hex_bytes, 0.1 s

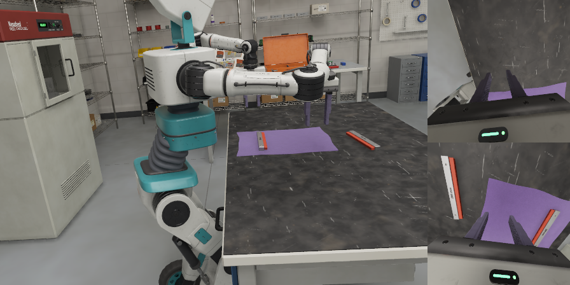R 355 378 1290, -2 99 10, -100 -1 -3, 60. L 149 363 1628, 0 100 0, 100 0 -8, 44. Base. Camera 606, -3 31 95, 100 9 0

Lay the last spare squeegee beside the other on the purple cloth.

8776C67C98007EA7D988B800800800800800800A84800800800
